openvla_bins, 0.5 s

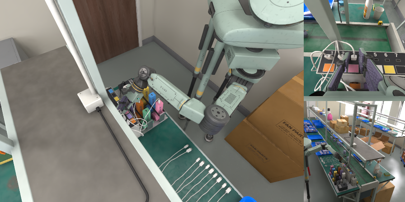R -162 50 848, -57 74 35, -61 -67 43, 25. Base. Camera 928, 0 -57 -82

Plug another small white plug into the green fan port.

163 96 97 134 136 125 35 128 128 128
